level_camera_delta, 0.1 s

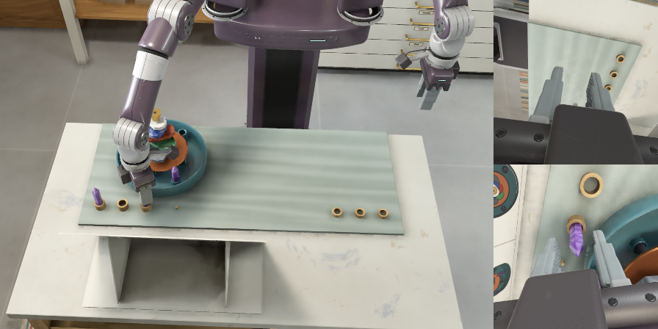R -243 1149 806, -1 100 0, -46 -1 89, 42. L 442 940 941, 0 100 1, -2 1 -100, 31. Base. Camera 1972, 1 79 62, 100 -2 0

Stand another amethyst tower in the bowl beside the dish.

R499502501500500500460 L500500500500500500500 B500500500
